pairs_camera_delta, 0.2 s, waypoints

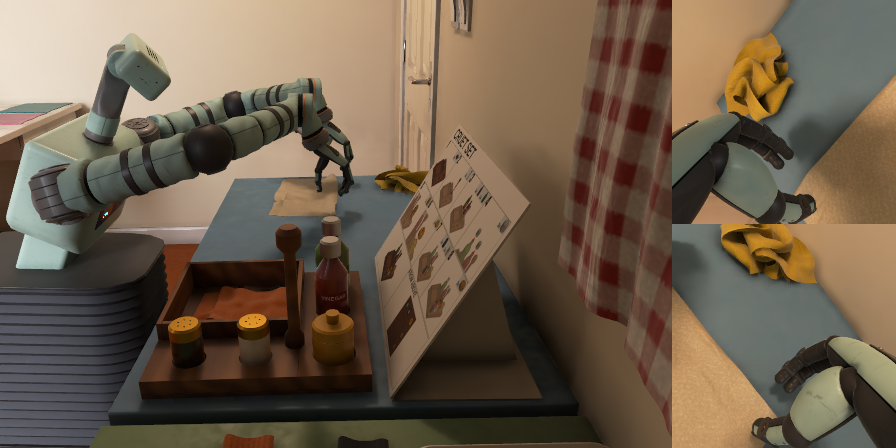R -13 -83 1366, -16 92 35, 98 11 16, 37, tips 13 14 104, 18 65 105, 4 64 105. L -7 -163 1570, -16 91 38, -98 -19 3, 38, tips 13 -14 104, 18 -64 105, 3 -64 105. Base. Camera 482, -2 -93 -37

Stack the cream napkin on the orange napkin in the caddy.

R: position x=-9 y=-8 z=+4 rotation rx=+0.5 ry=-5.5 rz=-3.2 grip=+1 thumb thumb_x=+0 thumb_y=+0 thumb_z=+0 index index_x=+0 index_y=+0 index_z=+0 middle middle_x=+0 middle_y=+0 middle_z=+0 | L: position x=+0 y=-3 z=-8 rotation rx=-0.3 ry=+6.4 rz=+1.1 grip=+1 thumb thumb_x=+0 thumb_y=+0 thumb_z=+0 index index_x=+0 index_y=+0 index_z=+0 middle middle_x=+0 middle_y=+0 middle_z=+0 | base forward=+0 left=+1 turn_left=+0.0
